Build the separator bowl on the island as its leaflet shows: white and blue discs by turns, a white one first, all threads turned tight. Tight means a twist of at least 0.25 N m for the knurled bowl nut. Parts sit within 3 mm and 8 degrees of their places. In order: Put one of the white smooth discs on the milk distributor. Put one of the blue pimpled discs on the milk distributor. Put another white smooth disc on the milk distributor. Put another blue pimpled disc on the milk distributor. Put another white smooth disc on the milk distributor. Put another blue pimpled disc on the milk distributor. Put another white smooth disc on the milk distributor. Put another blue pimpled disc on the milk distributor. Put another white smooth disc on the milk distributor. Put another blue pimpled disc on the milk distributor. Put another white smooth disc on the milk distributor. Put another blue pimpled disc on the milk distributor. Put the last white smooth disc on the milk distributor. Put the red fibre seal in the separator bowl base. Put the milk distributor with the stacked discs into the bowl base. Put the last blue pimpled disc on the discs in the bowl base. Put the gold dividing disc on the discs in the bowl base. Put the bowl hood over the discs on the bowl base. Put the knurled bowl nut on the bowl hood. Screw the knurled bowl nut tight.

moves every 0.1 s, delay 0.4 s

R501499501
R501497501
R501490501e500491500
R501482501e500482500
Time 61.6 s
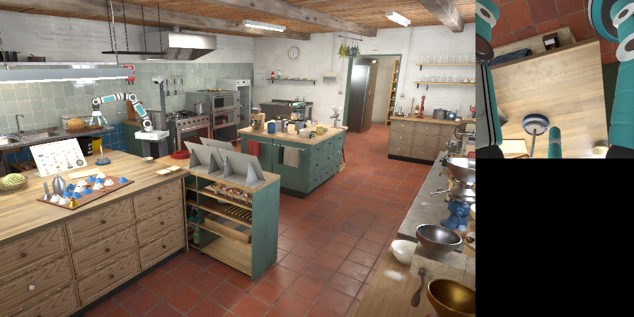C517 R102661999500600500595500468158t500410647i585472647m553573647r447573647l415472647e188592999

R500476501e500478500
R500474501e500479500
R501475502e500479500
R501478502e500479500
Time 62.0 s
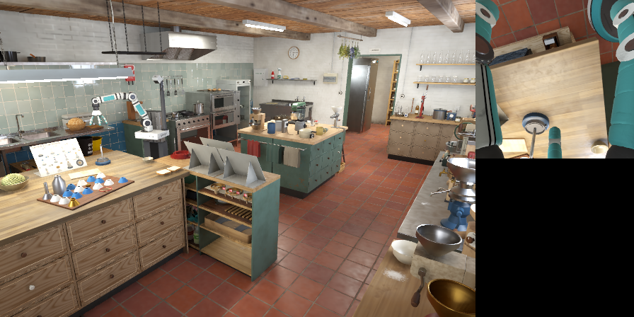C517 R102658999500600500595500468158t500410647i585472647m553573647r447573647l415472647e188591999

R501479501e500479500
R501480501e500479500
R501485501e500480500
Re500489500
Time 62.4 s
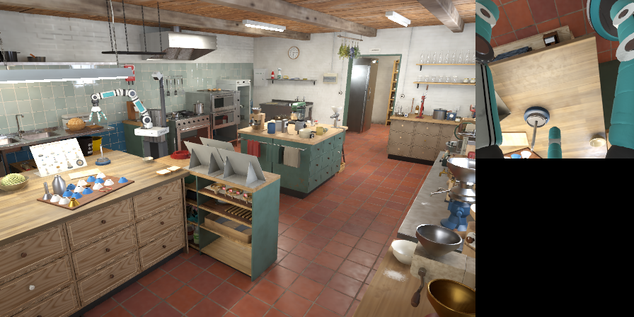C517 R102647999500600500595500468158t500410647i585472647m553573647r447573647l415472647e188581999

hold
hold
hold
hold
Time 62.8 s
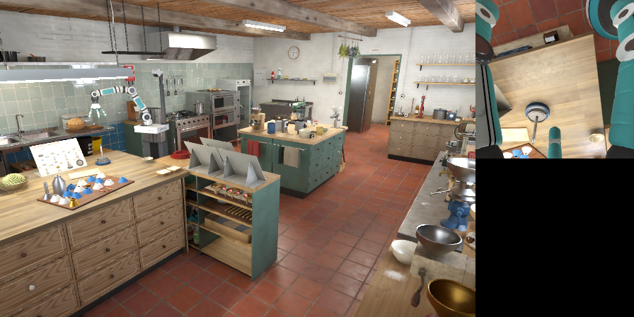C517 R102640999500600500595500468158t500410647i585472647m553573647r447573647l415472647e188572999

R513500500500504500500
R527503498500508500500
R539504497500511500500
R545505496500514500500
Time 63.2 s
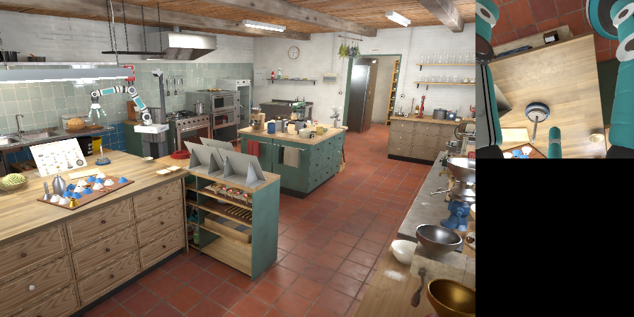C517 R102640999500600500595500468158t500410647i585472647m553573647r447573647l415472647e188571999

R548506495500515500500
R549506495500514500500
R548506496499514500500
R548506496499515499500
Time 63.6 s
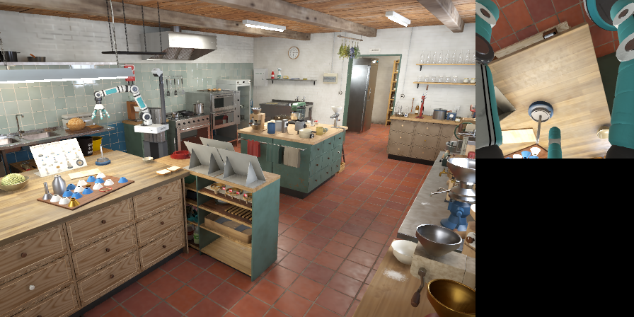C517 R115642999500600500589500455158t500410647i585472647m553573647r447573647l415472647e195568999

R548506495500515499500
R548507495500515499500
R548507495500515499500
R547506496500514499500
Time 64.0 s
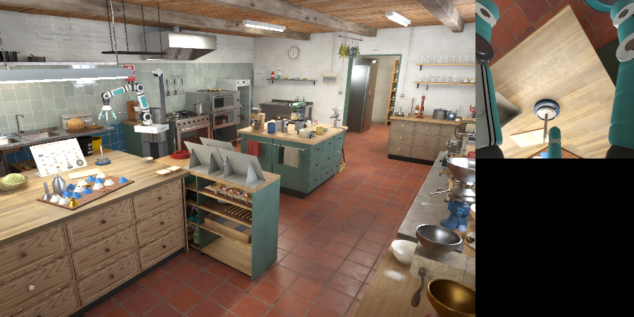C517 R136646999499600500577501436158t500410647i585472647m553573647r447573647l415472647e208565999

R547506495500514499500
R547507495500515499500
R547507495499515499500
R545506495499514499500
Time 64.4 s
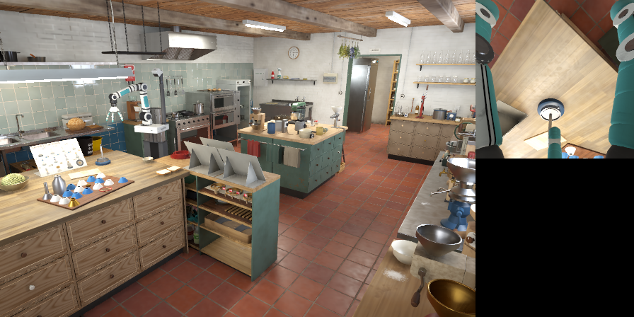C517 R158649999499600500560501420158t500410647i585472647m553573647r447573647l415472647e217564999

R538505496500512499500
R529504497500509499500
R515502499500505499500
hold
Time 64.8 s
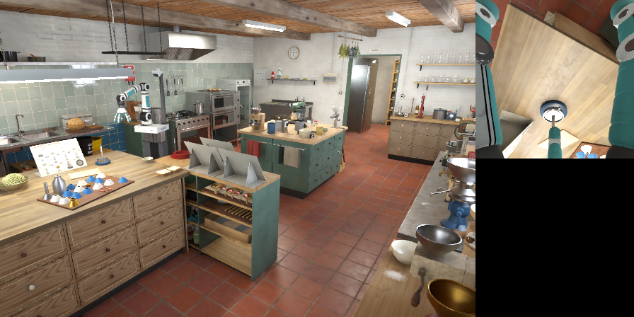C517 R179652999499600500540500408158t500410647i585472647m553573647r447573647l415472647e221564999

R499499500
hold
hold
hold
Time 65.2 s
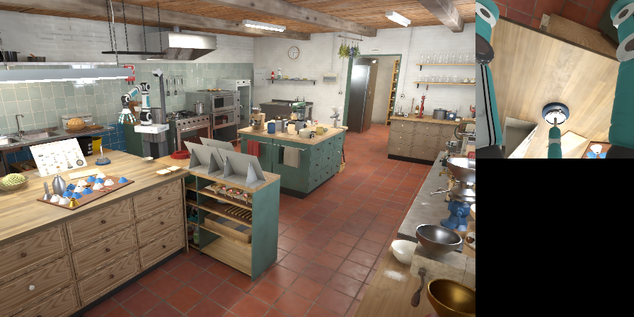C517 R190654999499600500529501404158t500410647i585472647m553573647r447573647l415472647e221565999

R498499501
hold
hold
hold
hold
